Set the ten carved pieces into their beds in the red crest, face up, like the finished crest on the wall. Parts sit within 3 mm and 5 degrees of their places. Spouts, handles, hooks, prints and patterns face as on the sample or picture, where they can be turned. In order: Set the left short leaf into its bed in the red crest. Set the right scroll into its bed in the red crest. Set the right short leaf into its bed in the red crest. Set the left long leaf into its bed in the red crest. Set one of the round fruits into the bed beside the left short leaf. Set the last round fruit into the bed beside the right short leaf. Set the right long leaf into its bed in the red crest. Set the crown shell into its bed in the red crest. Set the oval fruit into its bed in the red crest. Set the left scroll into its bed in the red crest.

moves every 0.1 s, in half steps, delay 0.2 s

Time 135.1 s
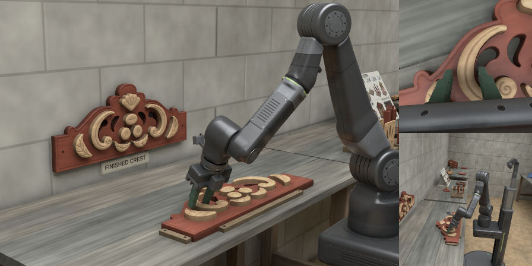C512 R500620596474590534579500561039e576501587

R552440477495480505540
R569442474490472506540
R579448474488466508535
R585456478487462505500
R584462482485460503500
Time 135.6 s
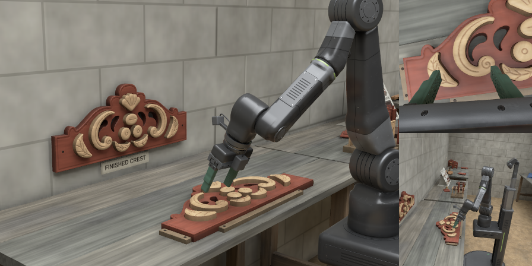C512 R514606589465590524567507574088e597492593

R575468484485464503500
R563474485487470501500
R543482489492478500500
R528490494494486499500
R513496497
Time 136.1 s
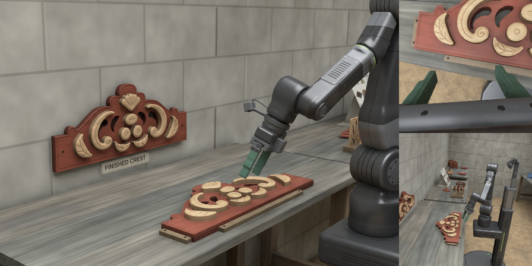C512 R534596584457590500540519590090e626488608

hold
hold
hold
hold
hold
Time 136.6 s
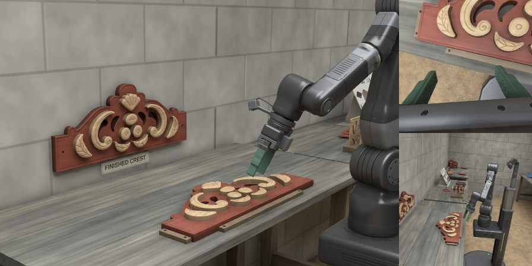C512 R536596584458591496536520591090e631488611

hold
hold
hold
hold
hold
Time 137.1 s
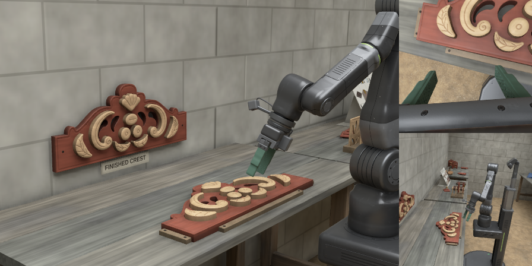C512 R536596584458591496536520591090e631488611

hold
hold
hold
hold
hold
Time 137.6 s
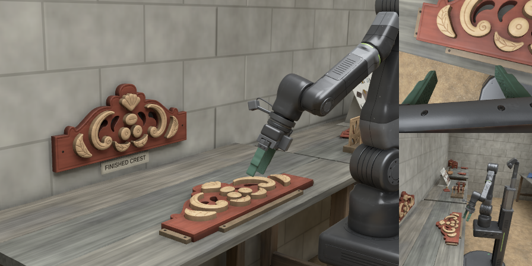C512 R536596584458591496536520591090e631488611

done
